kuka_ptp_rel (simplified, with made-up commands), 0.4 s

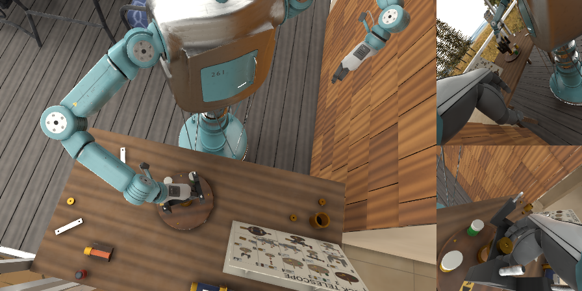R joints 41 70 -58 105 97 -49 -49, 396 -296 142, 0 -1 -100, 37 93 -1, 47, tips 15 15 124, 23 78 126, 6 77 125. L joints 62 115 -68 128 130 -58 -68, 253 379 307, 0 1 -100, -35 94 0, 33, tips 15 -14 124, 15 -80 125, 6 -44 74. Torso joints 402. Base. Camera 593 -265 1122, -31 16 -94, 40 92 2

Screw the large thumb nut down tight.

R: PTP_REL {A1 10.52, A2 -13.50, A3 -3.03, A4 -17.60, A5 5.99, A6 -31.58, A7 -39.86}
R: GRIP(47.5)
L: PTP_REL {A1 0.03, A2 0.08, A3 0.04, A4 0.09, A5 0.03, A6 -0.01, A7 0.03}
L: GRIP(33.4)
